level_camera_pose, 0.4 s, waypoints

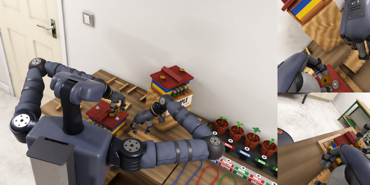R 85 1060 1066, 0 100 0, -100 0 8, 36, tips 15 21 124, 24 72 125, 6 72 125, -10 40 66, -22 39 60. L -39 1006 1153, 1 100 0, -76 1 -65, 20, tips 15 -27 124, 24 -63 125, 6 -61 125, -10 -43 56, -22 -42 51. Base. Camera 1153, 4 61 79, 100 -7 0
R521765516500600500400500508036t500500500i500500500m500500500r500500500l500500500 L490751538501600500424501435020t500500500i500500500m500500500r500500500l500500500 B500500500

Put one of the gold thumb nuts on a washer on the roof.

Rm500500501l500501500 L490752538501600500424501435006t501487497i499506498m500507497 B500500499
